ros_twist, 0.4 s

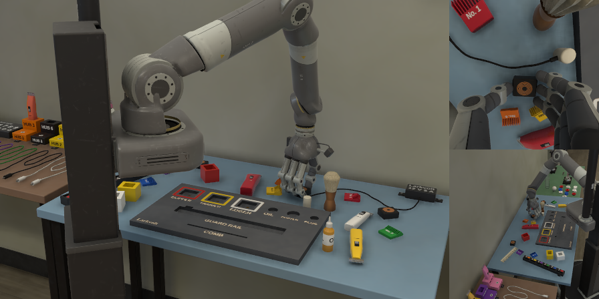R 564 257 29, 0 0 -100, -88 -48 0, 46, tips 0 -35 176, 30 31 178, 0 35 178, -30 31 178. Base. Camera -130 -1240 732, 26 90 -33, 96 -28 0

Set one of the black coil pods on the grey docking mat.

twist: {linear: {x: -0.025, y: -0.001, z: 0.050}, angular: {x: 0.00, y: 0.00, z: -0.11}}
gripper: {position: 0.031}
thumb: {thumb_x: 0.000, thumb_y: 0.002, thumb_z: 0.001}
index: {index_x: 0.000, index_y: -0.004, index_z: 0.001}
middle: {middle_x: 0.000, middle_y: -0.005, middle_z: 0.000}
ring: {ring_x: 0.000, ring_y: -0.004, ring_z: 0.001}
cmd_vel: {linear: {x: 0.000, y: 0.000}, angular: {z: 0.000}}
